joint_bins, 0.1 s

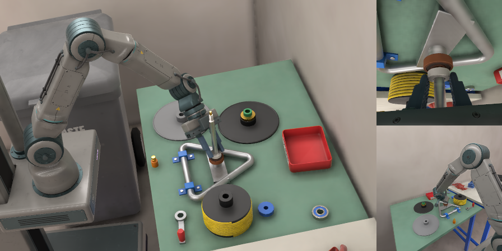R joints -12 27 1 115 -66 45 124, 578 -22 77, 34 -58 -74, 86 51 0, 30. Torso joints 386. Camera 591 -1305 1379, -5 73 -68, 99 -5 -12

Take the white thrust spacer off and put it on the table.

129 122 130 125 135 133 117 0 128
